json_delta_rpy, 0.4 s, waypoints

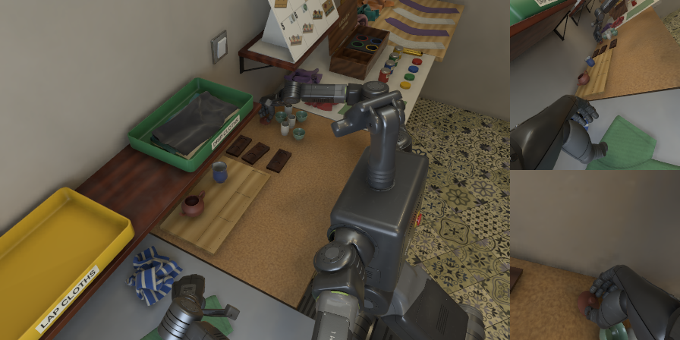R 621 -464 32, 13 2 -99, 91 -39 11, 25, tips 15 27 124, 21 67 126, 4 67 125, -12 67 122, -28 69 109. L 349 392 124, 6 -8 -99, -56 82 -10, 46, tips 15 -16 124, 21 -77 125, 4 -78 125, -13 -78 122, -28 -80 109. Base. Camera 13 690 1047, 35 -60 -72, -87 -49 0

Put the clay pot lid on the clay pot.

{"right": {"position": {"x": 0.2, "y": -0.1, "z": -4.8}, "rotation": {"roll": -0.1, "pitch": 0.2, "yaw": -0.1}, "grip": 0.25, "thumb": {"thumb_x": 0.1, "thumb_y": -0.3, "thumb_z": 0.0}, "index": {"index_x": 0.0, "index_y": 0.1, "index_z": 0.0}, "middle": {"middle_x": 0.0, "middle_y": -0.1, "middle_z": 0.1}, "ring": {"ring_x": 0.0, "ring_y": 0.1, "ring_z": 0.0}, "little": {"little_x": 0.0, "little_y": 0.2, "little_z": 0.0}}, "left": {"position": {"x": 0.0, "y": -0.1, "z": 0.0}, "thumb": {"thumb_x": 0.3, "thumb_y": -0.4, "thumb_z": 0.0}, "index": {"index_x": -0.1, "index_y": 0.3, "index_z": 0.0}, "middle": {"middle_x": 0.1, "middle_y": 0.4, "middle_z": -0.1}, "ring": {"ring_x": 0.0, "ring_y": 0.4, "ring_z": 0.0}, "little": {"little_x": 0.1, "little_y": 0.0, "little_z": 0.0}}, "base": {"forward": -0.1, "left": 0.1, "turn_left": 0.0}}
